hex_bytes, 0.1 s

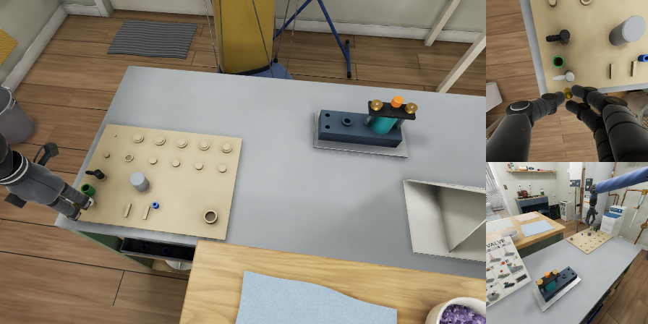R -422 628 232, 0 100 -1, 95 0 -32, 4, tips 0 -15 176, 15 16 178, -15 8 177. Base. Camera 704, -2 88 48, 100 2 0

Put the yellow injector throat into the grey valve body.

87689E76F7FF809779FFF800800800800800800800800800800800800
